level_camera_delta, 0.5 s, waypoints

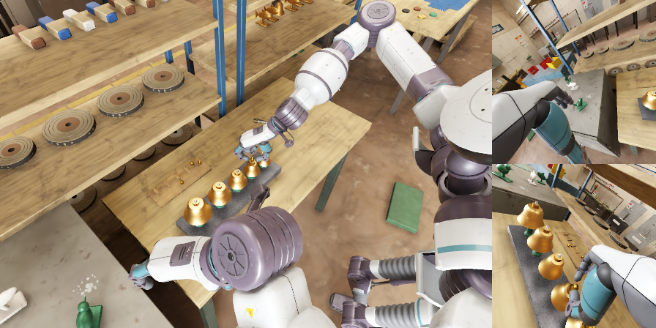R 46 862 733, 0 100 0, -99 0 10, 11, tips 24 36 133, 26 80 135, 9 54 92. L -91 555 187, 0 100 1, 99 0 -10, 119, tips 21 14 152, 30 -130 154, 6 -130 154. Base. Camera 992, 2 77 64, 100 -3 0

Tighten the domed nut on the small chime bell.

R500500500500500500492t500504500i500492500m500500500 L501500500500502500500 B500500500
